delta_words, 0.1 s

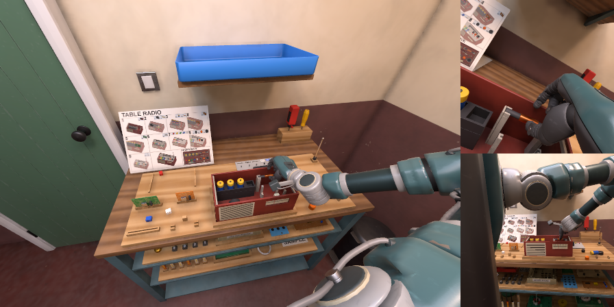R 159 496 474, -23 87 44, -10 -47 88, 13, tips 15 27 124, 15 67 125, 6 44 70, -10 40 65, -22 41 58. Base. Head -31 40. Camera 630, 0 64 77, 100 0 0

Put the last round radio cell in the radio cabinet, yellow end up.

R up 32 near 1 open 1t500500500i500500500m500500502r500501501l501498502
